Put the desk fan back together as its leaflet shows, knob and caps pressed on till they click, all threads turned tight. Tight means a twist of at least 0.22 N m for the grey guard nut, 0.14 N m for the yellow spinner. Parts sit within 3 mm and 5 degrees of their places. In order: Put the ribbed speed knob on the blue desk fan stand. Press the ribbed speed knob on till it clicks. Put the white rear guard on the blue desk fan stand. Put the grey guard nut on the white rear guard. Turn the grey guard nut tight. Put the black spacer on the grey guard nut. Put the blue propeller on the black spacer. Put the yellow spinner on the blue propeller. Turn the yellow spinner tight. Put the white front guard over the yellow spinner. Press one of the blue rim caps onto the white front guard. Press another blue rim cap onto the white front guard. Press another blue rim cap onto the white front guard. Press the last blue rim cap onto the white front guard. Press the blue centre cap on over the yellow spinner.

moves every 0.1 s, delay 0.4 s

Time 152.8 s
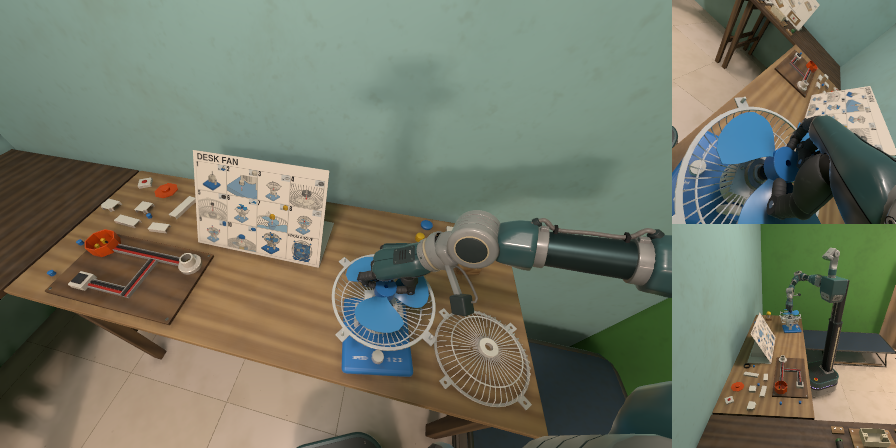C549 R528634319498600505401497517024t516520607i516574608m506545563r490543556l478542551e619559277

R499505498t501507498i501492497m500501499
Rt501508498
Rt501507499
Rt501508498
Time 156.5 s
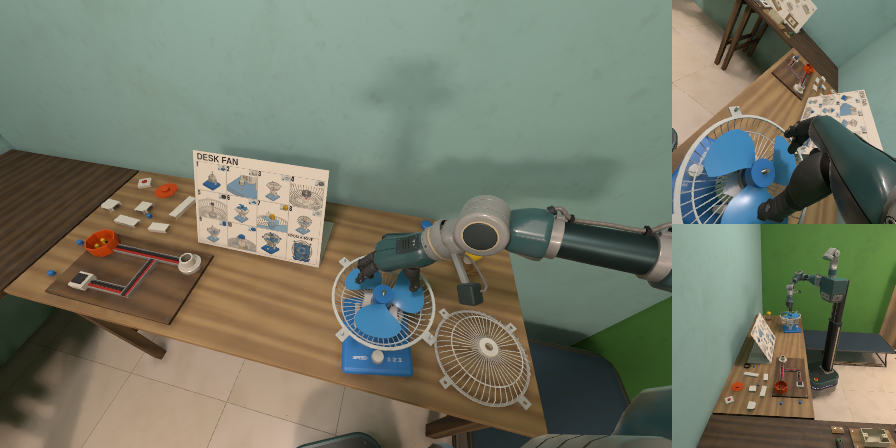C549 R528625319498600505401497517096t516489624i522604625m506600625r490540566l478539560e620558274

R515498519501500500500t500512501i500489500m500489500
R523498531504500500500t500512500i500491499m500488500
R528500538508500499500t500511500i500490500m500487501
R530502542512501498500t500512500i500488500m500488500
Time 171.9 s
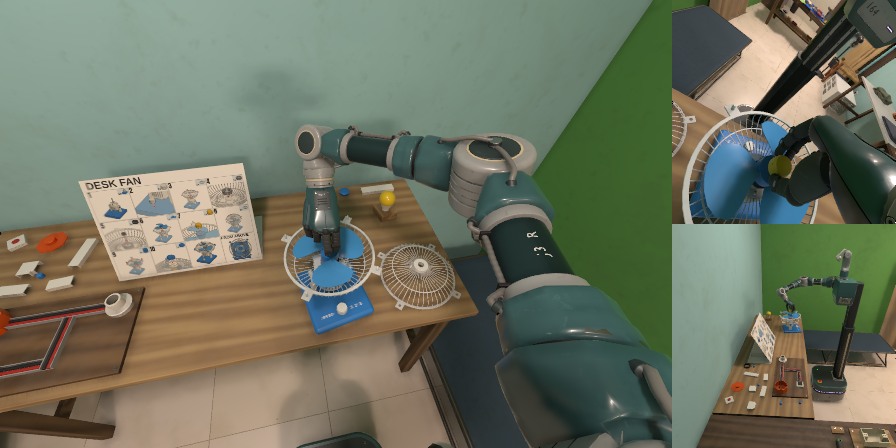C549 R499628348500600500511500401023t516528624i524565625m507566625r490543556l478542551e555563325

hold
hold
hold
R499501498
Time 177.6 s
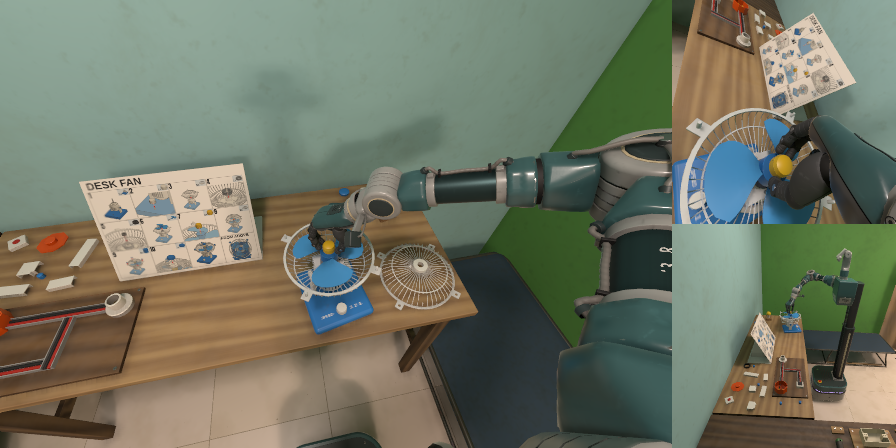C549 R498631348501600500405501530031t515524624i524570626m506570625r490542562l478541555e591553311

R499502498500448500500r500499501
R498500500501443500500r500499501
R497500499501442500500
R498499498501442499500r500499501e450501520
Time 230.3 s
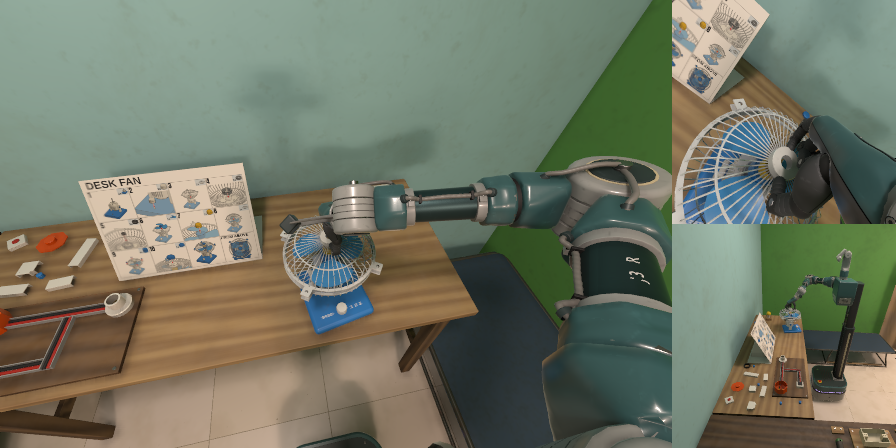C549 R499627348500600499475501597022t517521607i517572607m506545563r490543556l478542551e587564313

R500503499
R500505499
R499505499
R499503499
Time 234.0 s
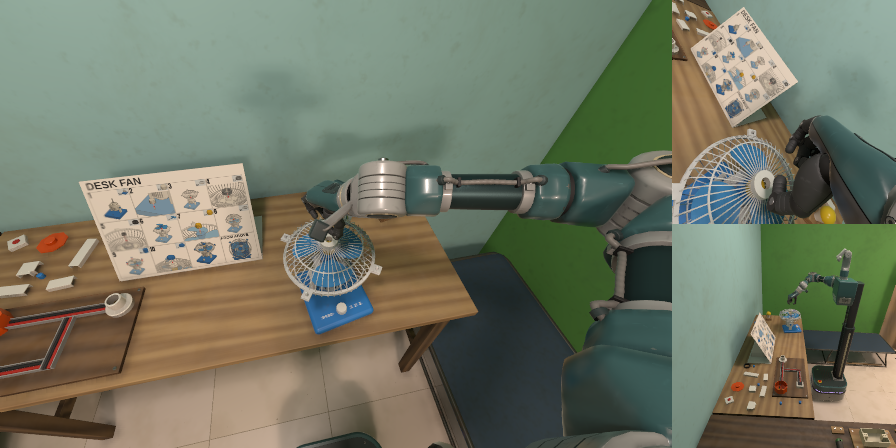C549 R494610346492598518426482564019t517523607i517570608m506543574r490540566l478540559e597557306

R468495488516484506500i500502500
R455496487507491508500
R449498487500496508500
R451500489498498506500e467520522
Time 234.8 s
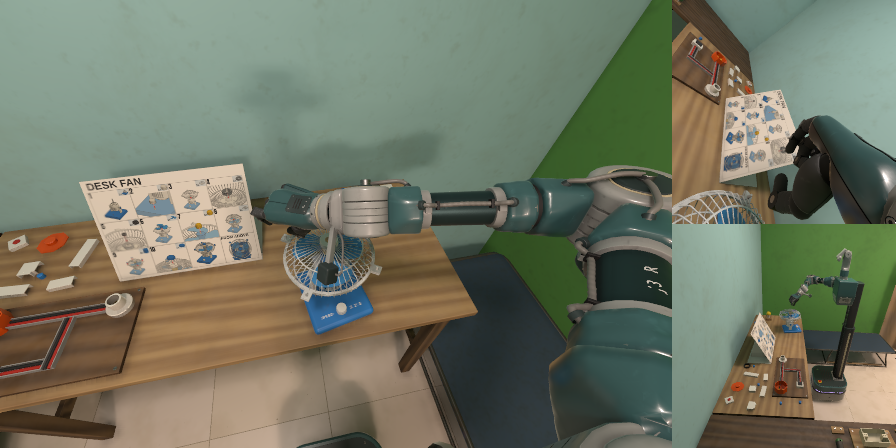C549 R469607340468586540410459517017t517525606i517569607m506544574r490540567l479540560e588566312

hold
hold
hold
hold
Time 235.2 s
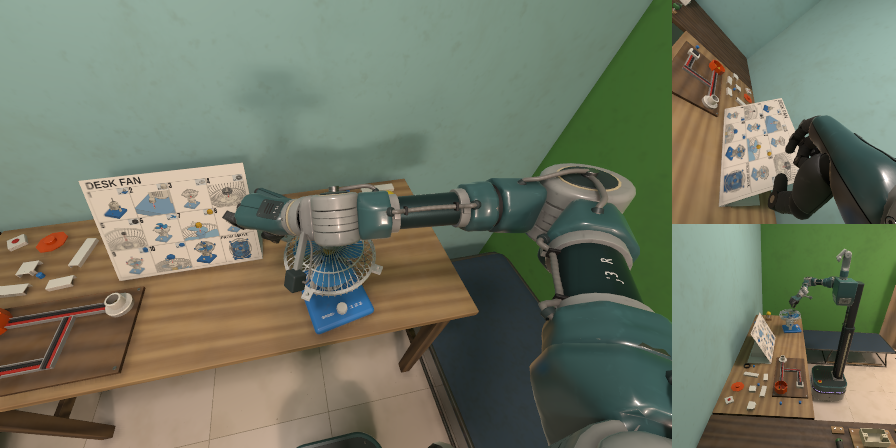C549 R461606338467586540411458517017t517525606i517570607m506544574r490540567l479540560e582568316

B502503501
B504508504
B508515507
B511522510
B515529512
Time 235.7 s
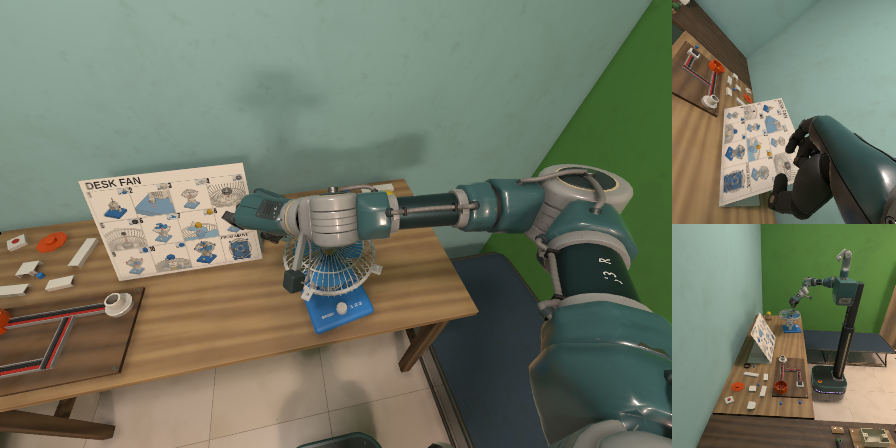C549 R461606338467585540411457517017t517525606i517570607m506544574r490540567l479540560e581569316

B517535514
B520540517
B522545519
B524550521
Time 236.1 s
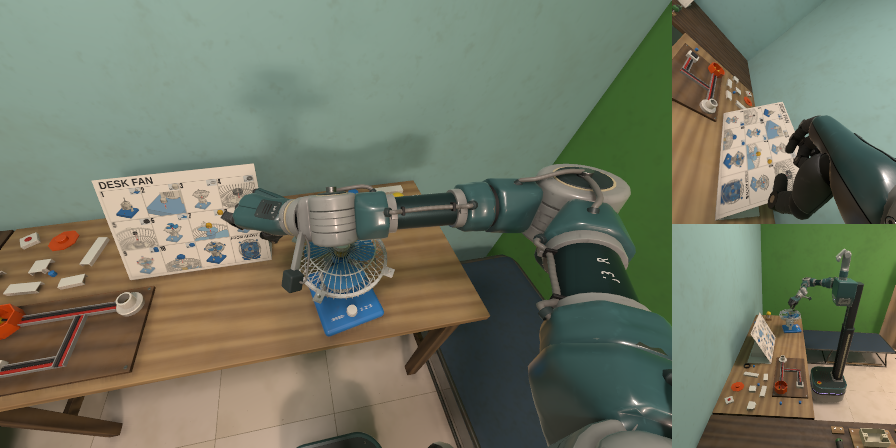C549 R460606338467585540411458517017t517525606i517570607m506544574r490540567l479540560e580569316

B526554523
B528558525
B530562526
B532565527
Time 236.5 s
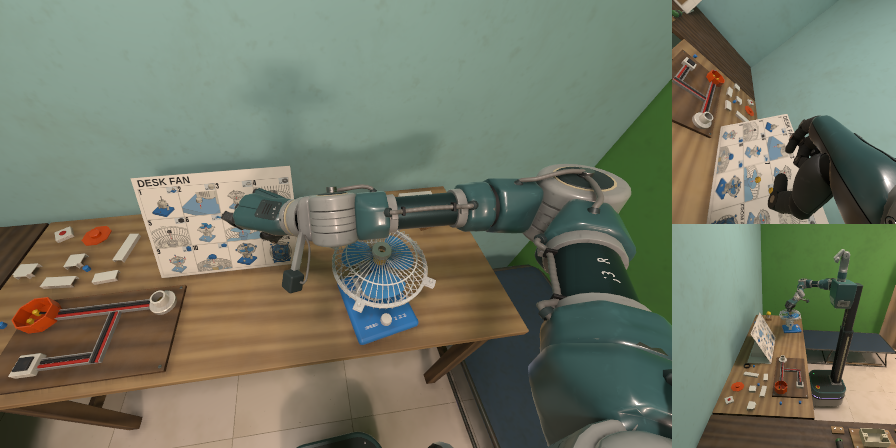C549 R461606338467585540411457516017t517525606i517570607m506544574r490540567l479540560e584569315

B533567528
B533569529
B533570530
R499499498 B534570530
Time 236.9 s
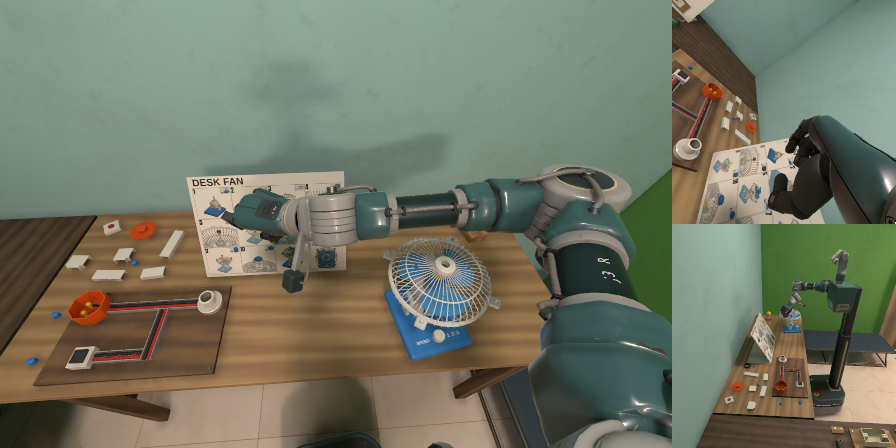C549 R461606338467585540411458516017t517525606i517570607m506544574r490540567l479540560e585569314

B534570530
B533570529
B532569529
B532566528
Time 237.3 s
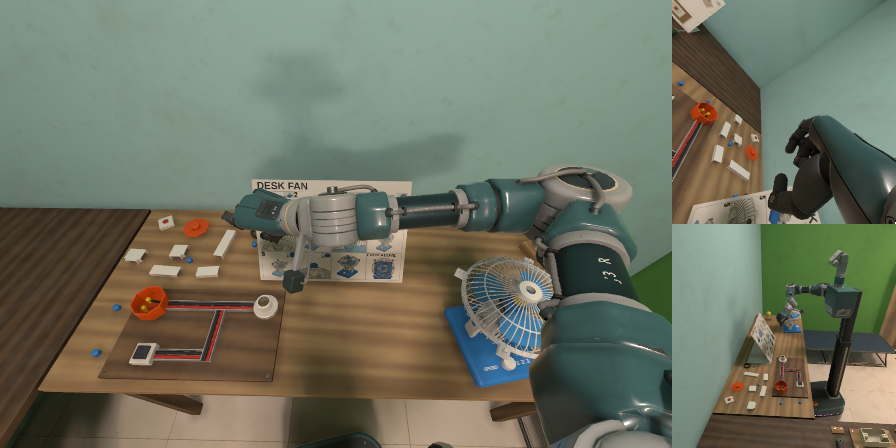C549 R461606338467585540411458516017t517525606i517570607m506544574r490540567l479540560e581569316

B531563527
B529560525
B527557524
B526552522
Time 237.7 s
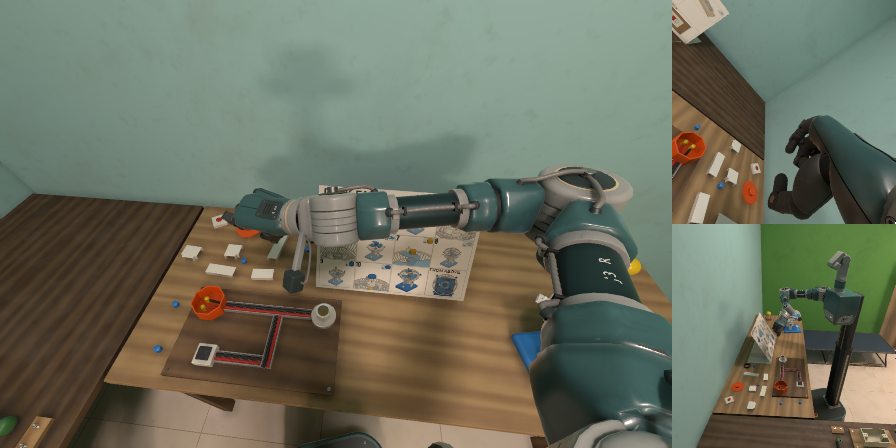C549 R461606338467585540411458516017t517525606i517570607m506544574r490540567l479540560e582569316

B524547521
B521542518
B518537516
B515531513
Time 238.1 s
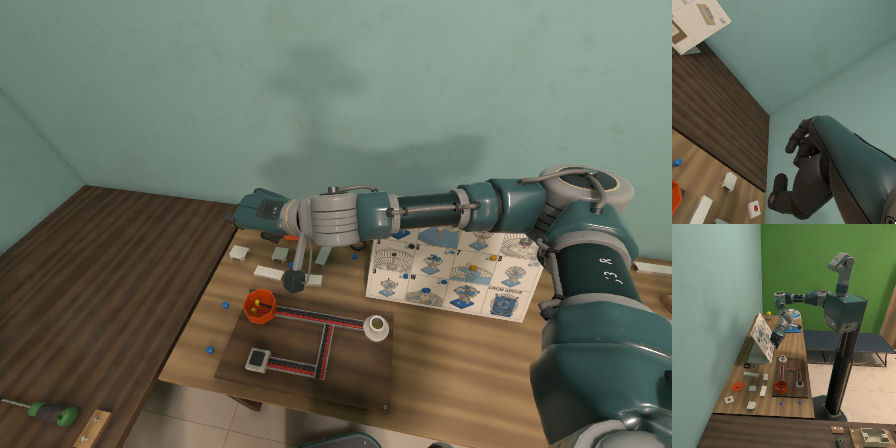C549 R461606338467585540411458516017t517525606i517570607m506544574r490540567l479540560e582568316

B513525511
B510519508
B507513505
hold
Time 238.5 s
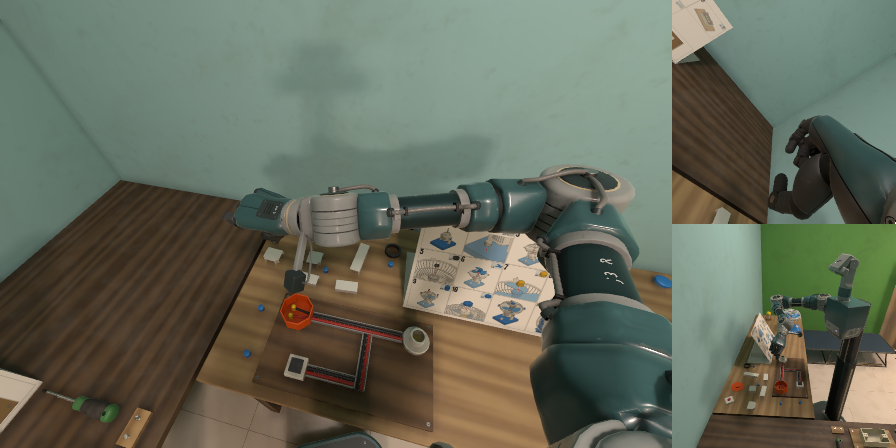C549 R462606338467586540411458516017t517525606i517570607m506544574r490540567l479540560e582568316

hold
hold
hold
hold
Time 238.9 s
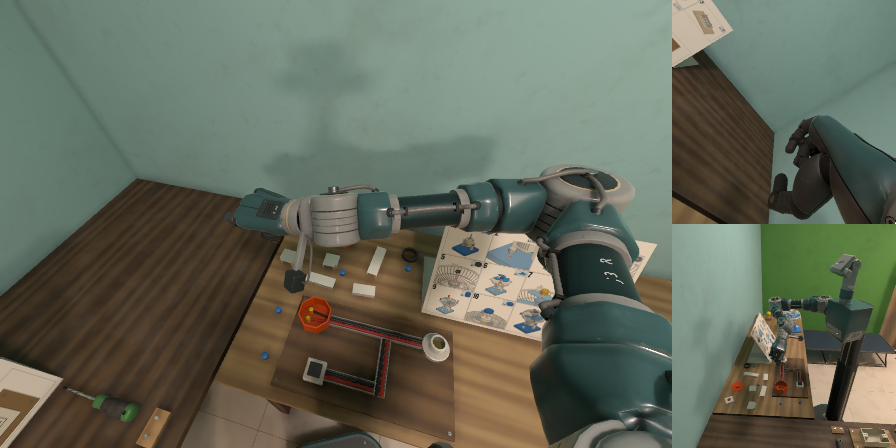C549 R462606338467586540411458517017t517525606i517570607m506544574r490540567l479540560e583568315

hold
hold
hold
hold
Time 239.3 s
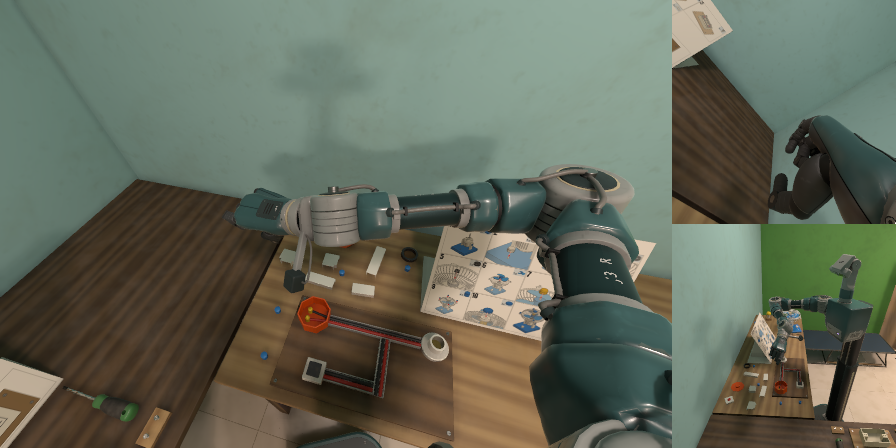C549 R461606338467585540411457517017t517525606i517570607m506544574r490540567l479540560e581569316

R508491497500499500500
R518481494501498499500
R529470492503495497500
R536465490504491494500
R539464490505489491500
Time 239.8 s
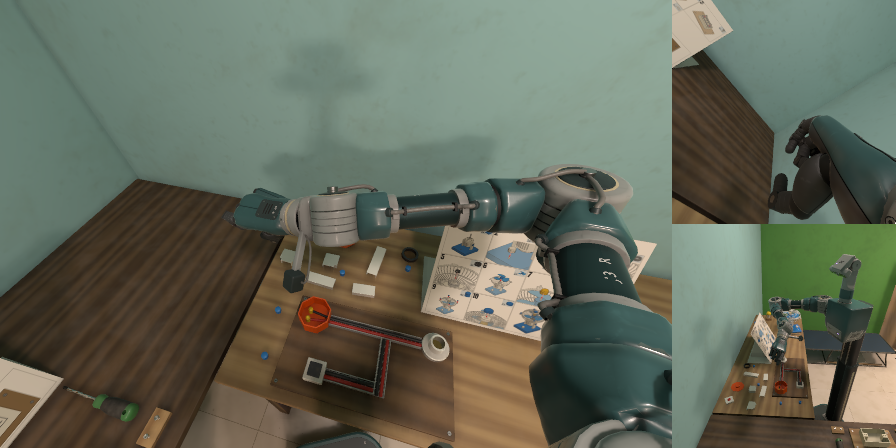C549 R461606338467586540411458516017t517525606i517570607m506544574r490540567l479540560e582568316

R539467490505488489500
R540474492505487487500
R542482493505486485500
R538500494505484485500
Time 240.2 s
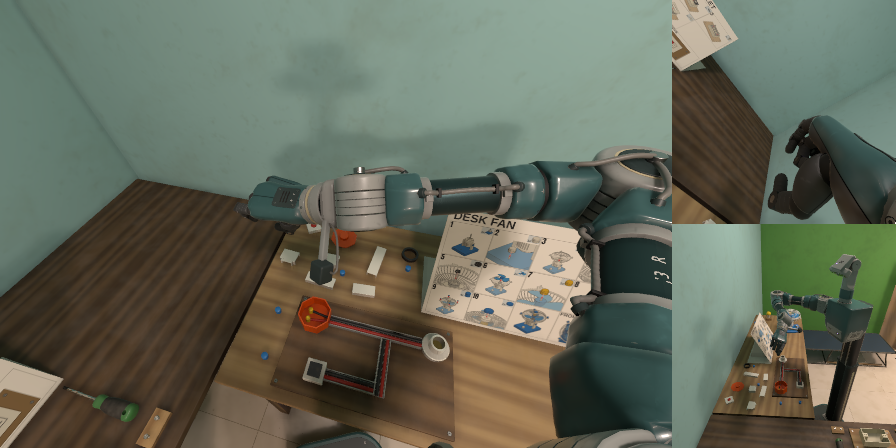C549 R474594335468586541408462507017t517525606i517570607m506544574r490540567l479540560e595550307

R527526495505482486500
R513548499505480487500
R499557502505480489500
R488558502505480491500e478516526
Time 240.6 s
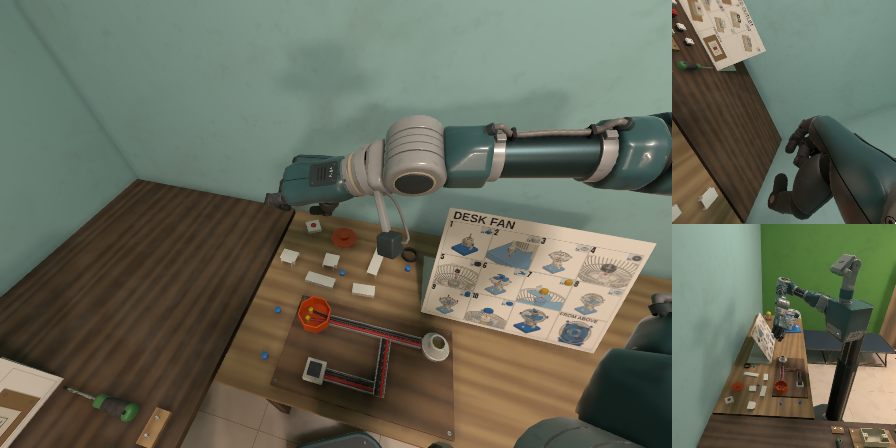C549 R493586332477588542403483483017t517525606i517570607m506544574r490540567l479540560e605538296

R483557501504481492500e475516528
R481556500505482493500e471519528
R479555500504483494500e470523527
R476554500503485496500e466526526
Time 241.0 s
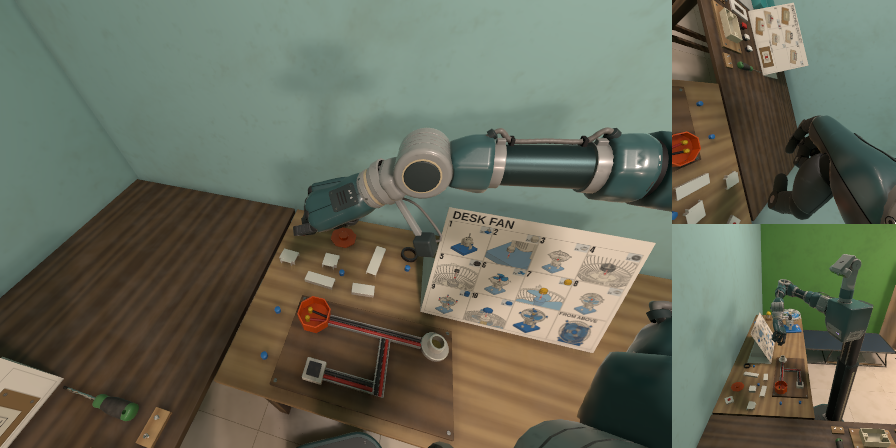C549 R495604332479588542409497459017t517525606i517570607m506544574r490540567l479540560e601546302

R474552500502488497500
R473552500497492496500
R471550501489496493500
R468550502482499489500e444537519
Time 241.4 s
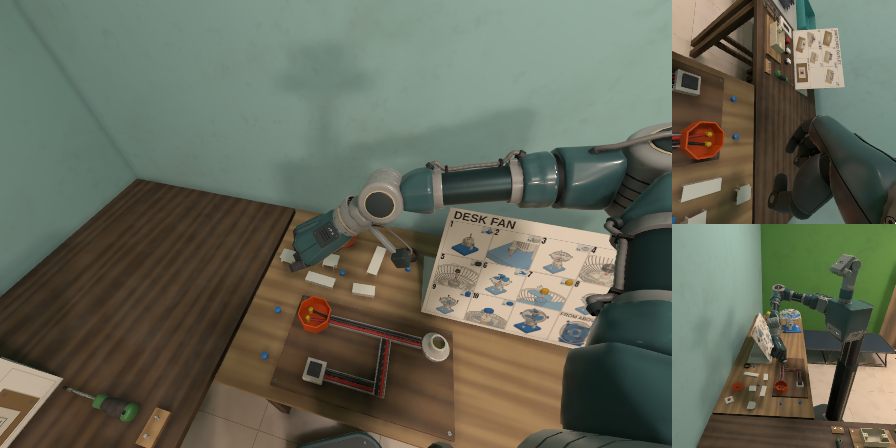C549 R486630333476588540424508436017t517525606i517570607m506544574r490540567l479540560e588554313

R465549501477500486500e433537516
R465545500478500485500
R468540498483500488500
R474532497490501492500
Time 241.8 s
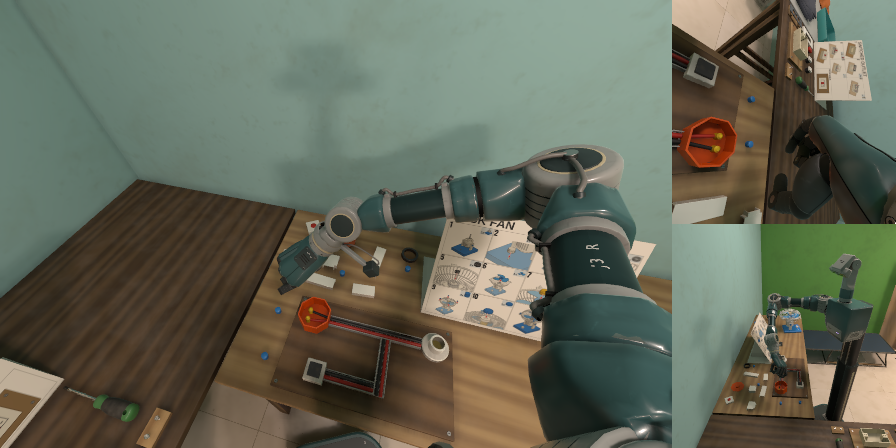C549 R477649333480593530429507430017t517525606i517570607m506544574r490540567l479540560e569569321

R481524496496501496500
R487514497
R494507498
R498502499500500500500
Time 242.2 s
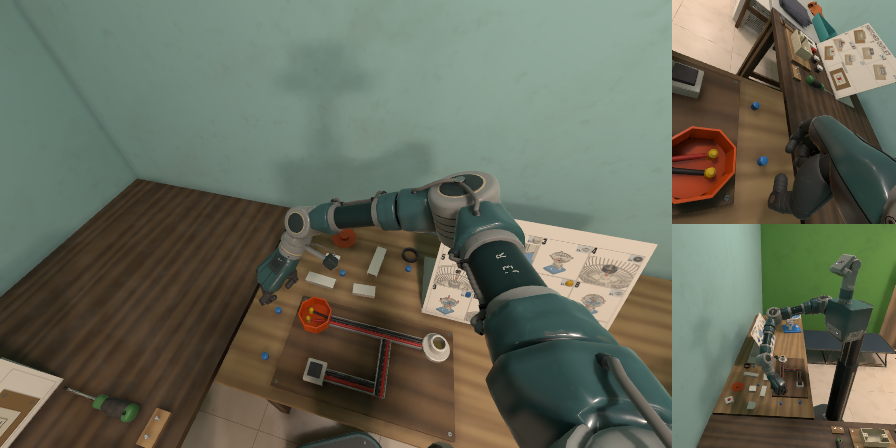C549 R464666332498600502430500428017t517525606i517570607m506544574r490540567l479540560e545582322

hold
R499499500
hold
R500500499
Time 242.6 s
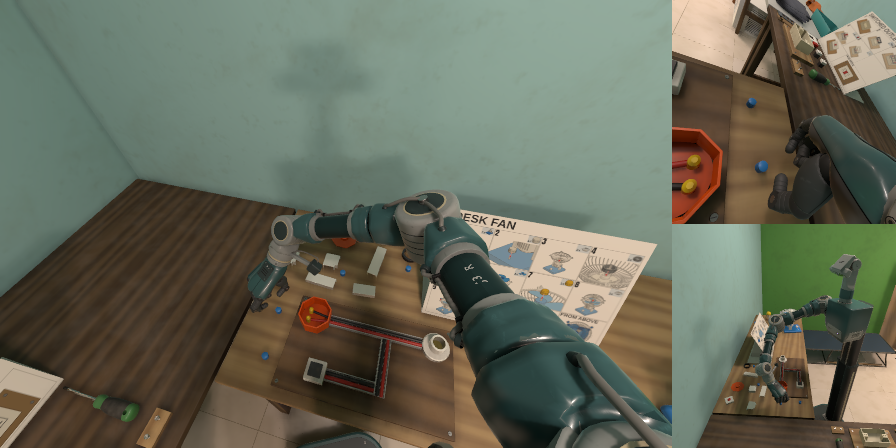C549 R460672331500600500430500429017t517525606i517570607m506544574r490540567l479540560e540586321

R503510495e499503499
R507522491
R506527492501500499500
R503526496
R500520498
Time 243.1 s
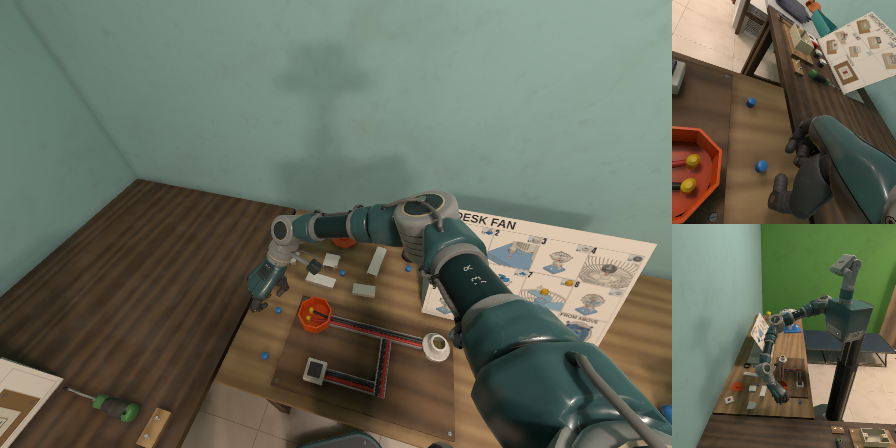C549 R460672331500600500430500429017t517525606i517570607m506544574r490540567l479540560e540586321

R500515498
R499508498
hold
R500504499500500500500t500499501i499501502
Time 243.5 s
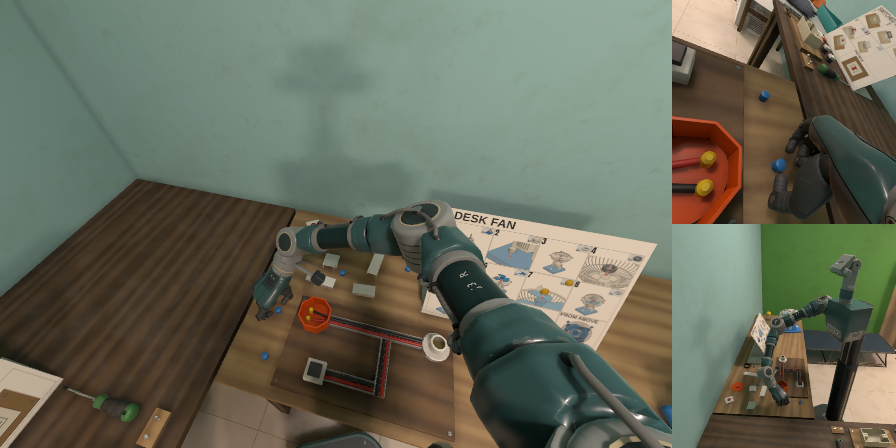C549 R462682329501600500430501429017t517525606i517570607m506544574r490540567l479540560e538592319

hold
Rt501499502
R500502499t501504501i500497502
R500500499
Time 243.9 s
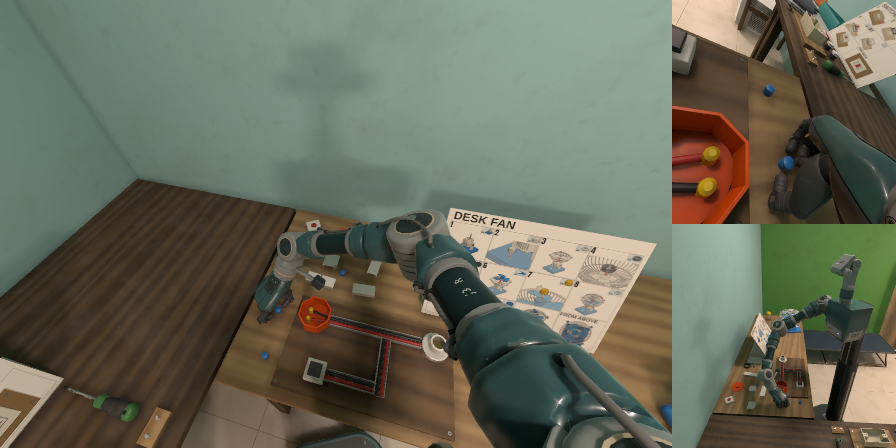C549 R462685330500600500430500429017t517525605i517569606m506544574r490540567l479540560e538593319

R500498499t501501500i500500501
R501496500t500503499i500497499m500500498r500500498l500500499
R501494500t500506498i501494498m500500497r500500497l500500497
Rt500508497i501492497m500500497r500500497l501500497
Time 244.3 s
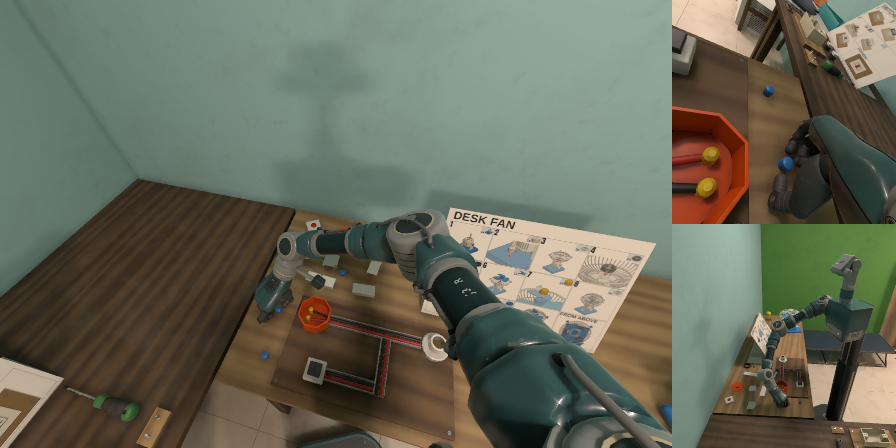C549 R461684329500600500430500429013t517527606i517567607m506544574r490540567l479540560e538593319

Rt501507498i501493498m500500497r500500497
Rt500496502i499502502m500500503r500500502l500499502
Rt500497501i500500501m500500503r500500502l500500502
Rt500501499i500497499m500500499r500501499l500500499
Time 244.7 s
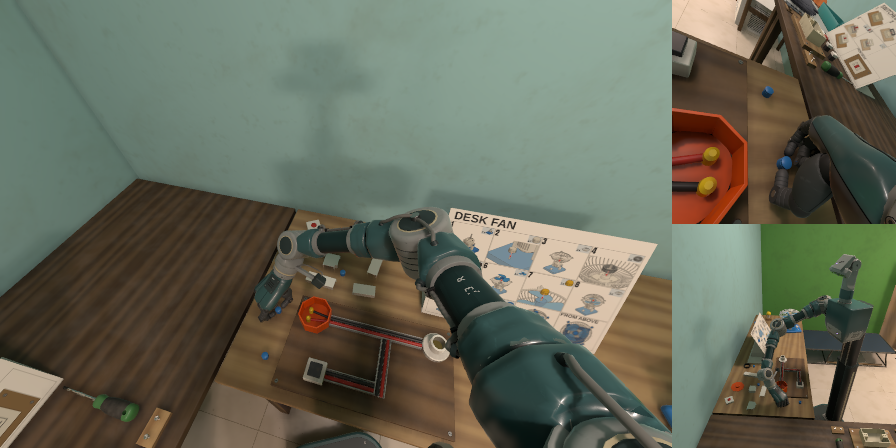C549 R462683329500600500430500429005t517532604i518562606m506543572r490540564l479540557e539592319

Rt501507497i502492497r500500497
Rt501507498m500500497r500500497
Rt501507498i501493498m500500497r500500497l501501498
Rm500500497l501501498
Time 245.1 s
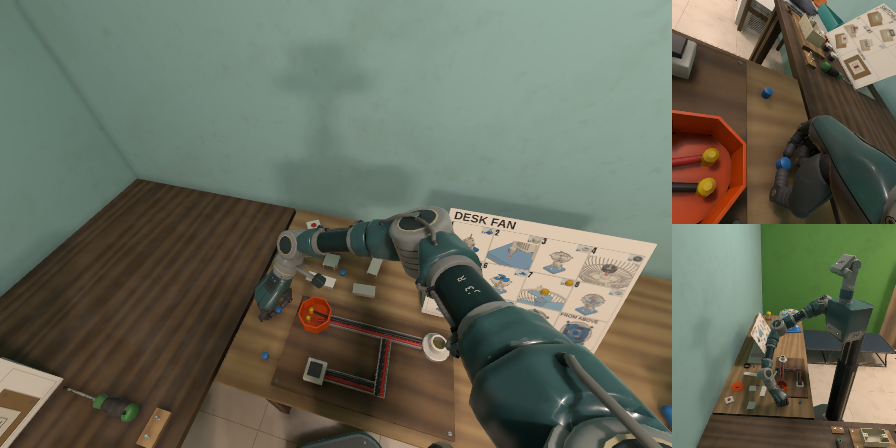C549 R462683329500600500430500429005t518532605i518560606m506543571r490540564l479539557e539592319

Rt501508497i501492497m500500497r500500497l500501498
Rt500508497m500500497l500500498
Rm500500497r500501497l500500498
hold
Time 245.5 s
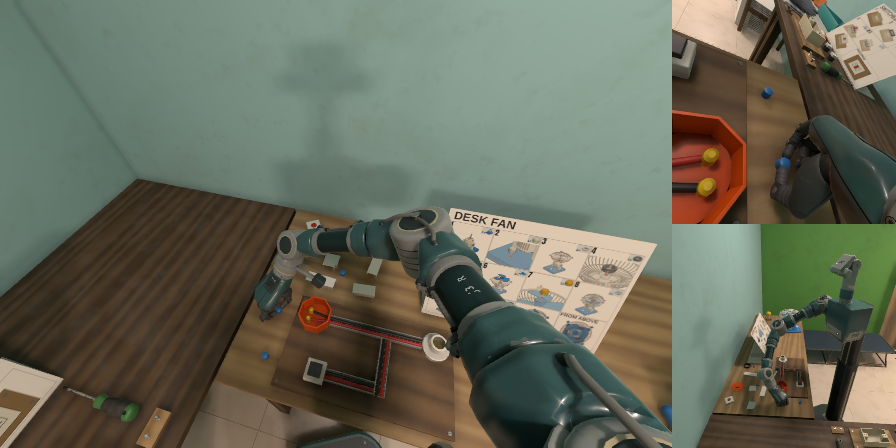C549 R462682329500600500430500429003t518533606i518560607m506543568r490540560l479540555e539592319

R499497499m500501498l500501498
R500493498i501492496r499501499e501493503
R504484496e510486506
R510475494502500501500e521480508
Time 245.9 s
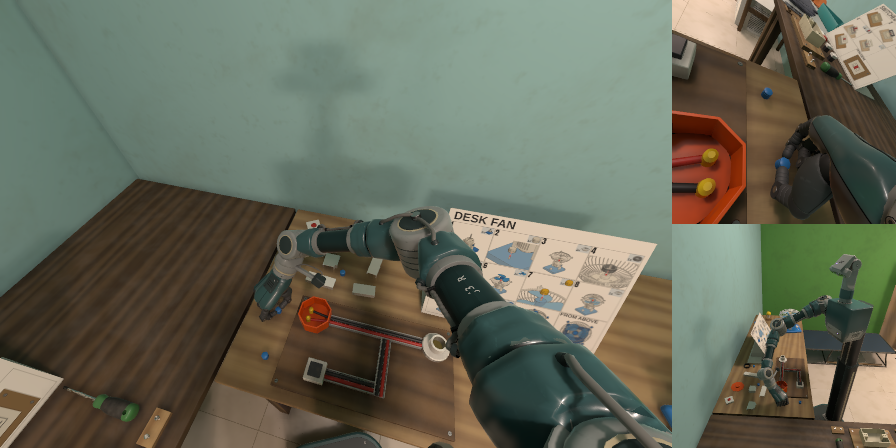C549 R462682329500600500430500429003t518533606i519560608m506543565r490541557l479540553e539592319

R517467491508500506500m500501499r500501499e541473508
R521461487514500512500e555467505
R524458484520500517500e564463499
R524456482523500519500e560459494
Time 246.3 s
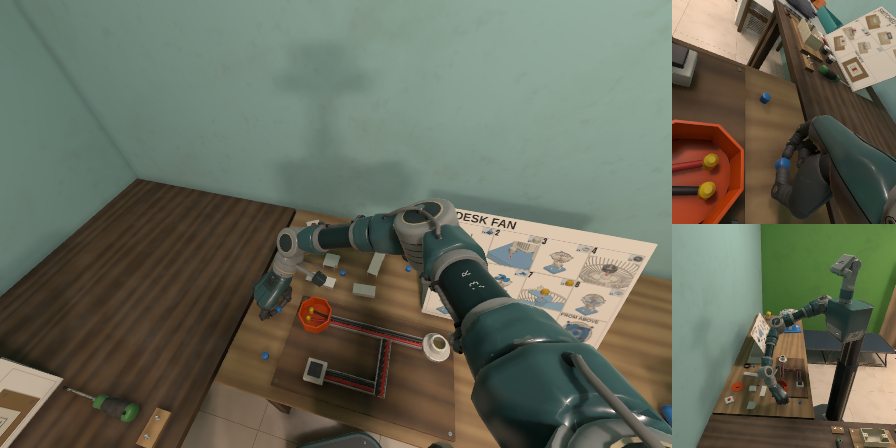C549 R464677328500600501430501429004t517533606i518560608m506544563r490542557l478541551e544587321

R524454480519499515500e551458491
R524451480512500509500e542457489
R524455488504508506500e542472483
R522461498498519507500e548491475
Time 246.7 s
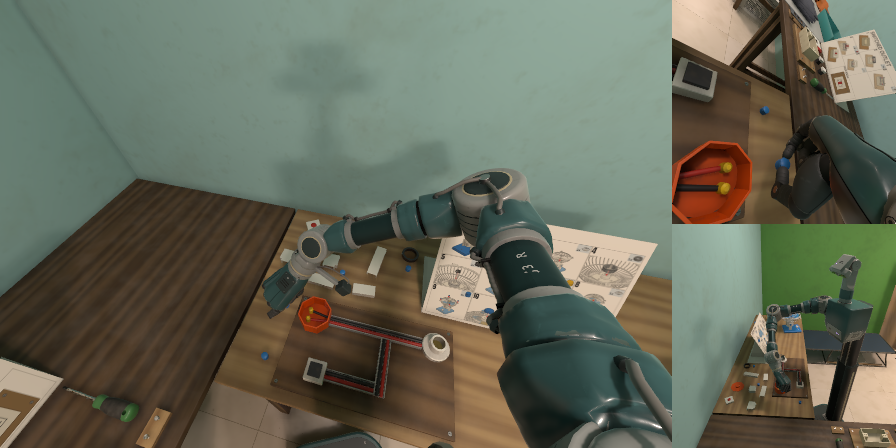C549 R474658323477592530429505430004t517533606i518559608m506545562r490542556l478541551e566571322

R518474509495527509500
R512486518494530510500
R505496523494530512500
R502502526494530513500
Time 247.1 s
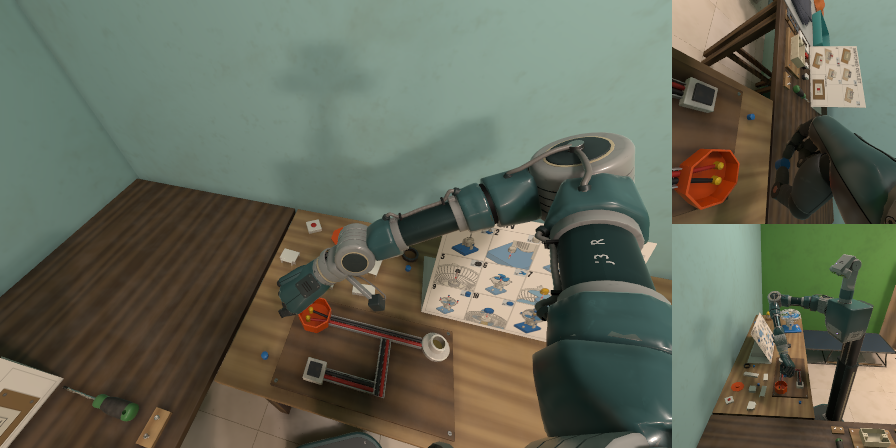C549 R483642321473588539421502439004t517533606i518560608m506545562r490542556l478541551e585559315

R501505526494528512500
R500506526495524511500
R499506523496519509500
R499507519497514507500
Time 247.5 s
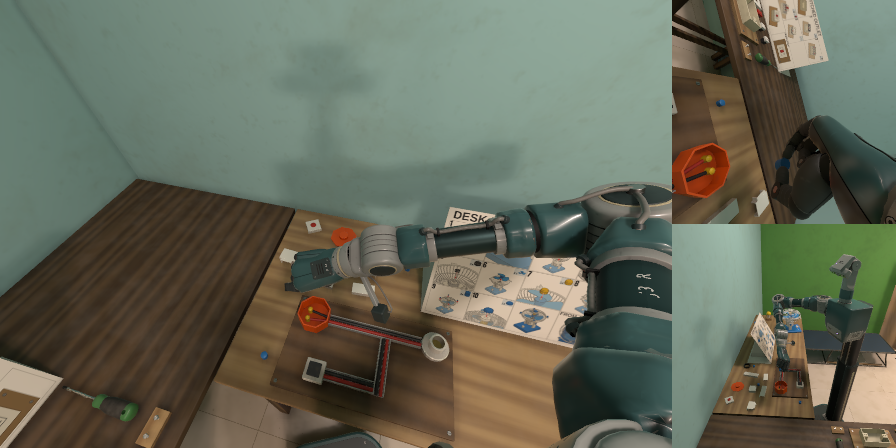C549 R486638330475587542404484477004t517533606i518560608m506545562r490542556l478541551e597573304

R499505512498509504500
R499502505
hold
hold
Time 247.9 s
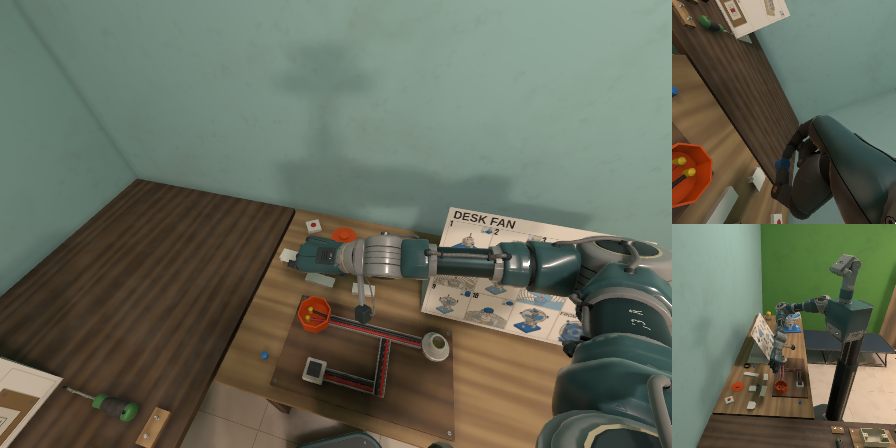C549 R486640340476587543405471506004t517533606i518560608m506545562r490542556l478541551e598587298

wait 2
B500499499
B500496493
B500490483
B500484471
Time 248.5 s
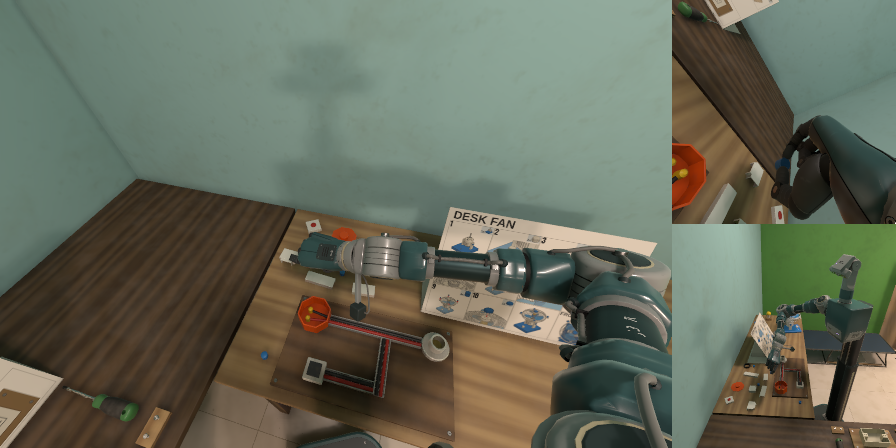C549 R486641341476587543405469509004t517533606i518560608m506545562r490542556l478541551e598589297

B499477460
B499472449
B498466440
B498462432
